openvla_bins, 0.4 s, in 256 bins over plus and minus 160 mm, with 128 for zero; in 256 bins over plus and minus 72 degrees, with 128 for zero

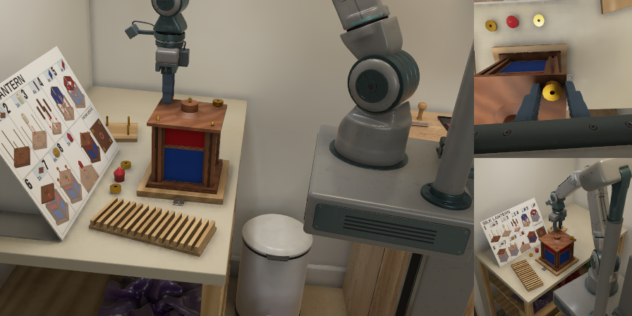R -163 -149 1242, -8 90 44, 2 -44 90, 34. Base. Camera 619, 8 -89 -44

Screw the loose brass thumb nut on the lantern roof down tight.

128 128 128 135 46 87 79 128 128 128
